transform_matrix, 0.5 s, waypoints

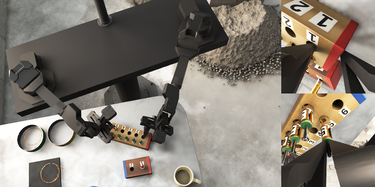R 465 -136 117, -15 46 -88, -95 -32 -1, 4. L 558 0 50, 24 -58 -78, 55 75 -38, 35. Camera 846 -31 1275, -38 5 -92, 33 94 -8
right matrix: 0.287 -0.947 -0.146 0.465 -0.830 -0.322 0.456 -0.136 -0.479 -0.009 -0.878 0.117; gripper: 0.004
left matrix: -0.803 0.545 0.240 0.558 0.335 0.746 -0.575 0.000 -0.492 -0.382 -0.782 0.050; gripper: 0.035

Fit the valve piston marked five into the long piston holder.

right matrix: 0.287 -0.947 -0.146 0.465 -0.830 -0.322 0.456 -0.135 -0.479 -0.009 -0.878 0.104; gripper: 0.000
left matrix: -0.805 0.543 0.239 0.557 0.331 0.746 -0.578 0.000 -0.492 -0.386 -0.780 0.049; gripper: 0.026
